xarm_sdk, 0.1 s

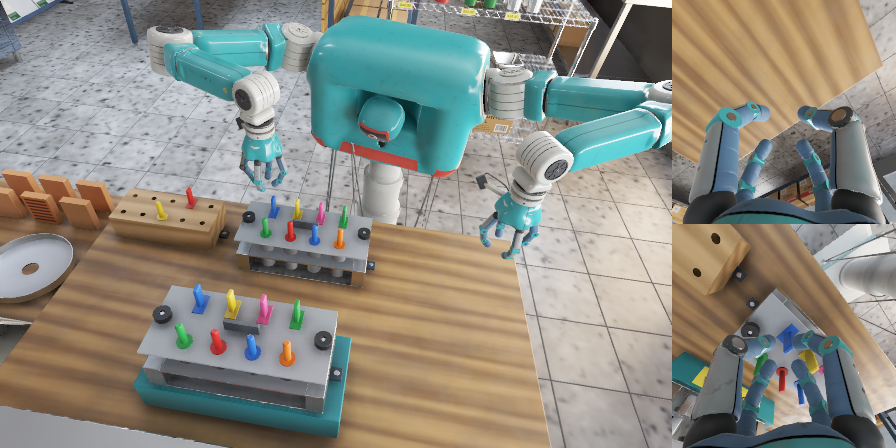R 401 -187 188, 0 2 -100, -22 98 2, 28, tips 0 -20 123, 21 0 123, 0 21 123, -21 0 123. L 369 340 183, 0 0 -100, -95 -33 0, 43, tips 0 28 123, 28 0 123, 0 -28 123, -29 0 123. Camera 1059 209 810, -67 -23 -70, -36 93 5
right.set_servo_cartesian([400.8, -187.2, 187.8, 179.1, 0.5, -167.6])
right.set_gripper_position(187)
right.move_thumb(0.0, -20.4, 123.2)
right.move_index(20.6, 0.0, 123.1)
right.move_middle(0.0, 20.7, 122.8)
right.move_ring(-20.8, 0.0, 122.8)
left.set_servo_cartesian([369.5, 339.9, 182.8, 179.9, 0.1, -71.0])
left.set_gripper_position(291)
left.move_thumb(0.0, 28.2, 122.8)
left.move_index(28.2, 0.0, 122.8)
left.move_middle(0.0, -28.5, 122.9)
left.move_ring(-29.0, 0.0, 122.9)

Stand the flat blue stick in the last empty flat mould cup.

right.set_servo_cartesian([390.8, -239.1, 195.1, 179.4, 0.1, -167.6])
right.set_gripper_position(184)
right.move_thumb(0.0, -20.0, 122.7)
right.move_index(21.0, 0.0, 123.1)
right.move_middle(0.0, 20.8, 122.8)
right.move_ring(-21.6, 0.0, 122.8)
left.set_servo_cartesian([369.3, 339.5, 183.0, 180.0, 0.1, -71.0])
left.set_gripper_position(293)
left.move_thumb(0.0, 28.3, 122.9)
left.move_index(28.3, 0.0, 122.8)
left.move_middle(0.0, -28.7, 122.9)
left.move_ring(-29.1, 0.0, 122.8)
